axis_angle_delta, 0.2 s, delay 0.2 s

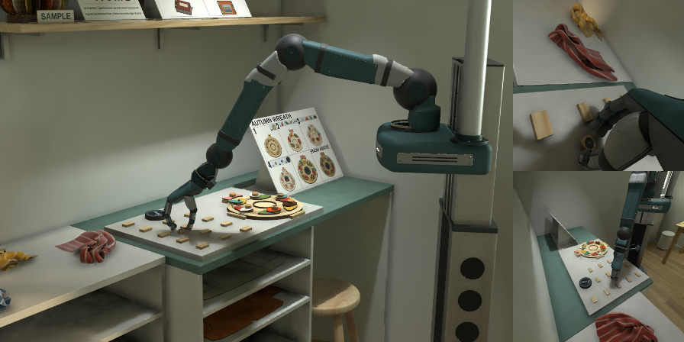R 705 12 43, -1 0 -100, 100 -1 -1, 30, tips 16 24 124, 23 69 125, 6 69 125. Base. Camera 251 1897 676, 12 -96 -24, -99 -12 0

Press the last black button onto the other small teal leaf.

position: 0.0 0.0 -1.0; rotation: -0.38 -0.86 -0.34 0.1; gripper: 3.0; thumb: 0.0 0.0 0.0; index: 0.0 0.0 0.0; middle: 0.0 0.0 0.0
